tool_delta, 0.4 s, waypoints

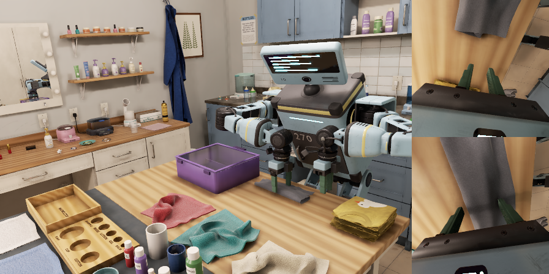R 278 591 1251, -1 100 0, 78 0 62, 78. L 421 557 1132, -1 100 0, 77 1 64, 32. Base. Camera 619, -2 27 96, 100 7 0

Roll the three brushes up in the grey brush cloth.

R499498506498500500497 L500500500 B500500500
